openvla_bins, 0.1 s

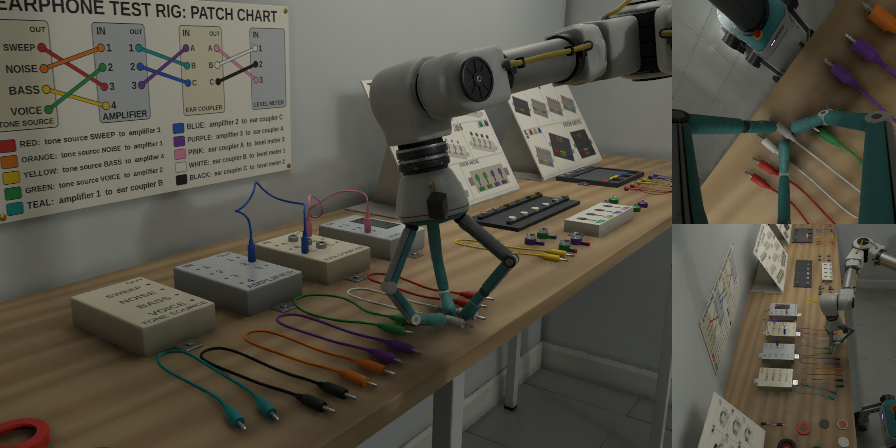R 144 135 812, 20 97 12, -83 10 56, 21, tips 0 -18 167, 15 8 167, -15 9 167. Base. Camera 318, 0 -97 -25

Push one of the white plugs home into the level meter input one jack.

128 129 128 128 127 128 32 128 128 128 128 128 128 128 128 128 128 128 128
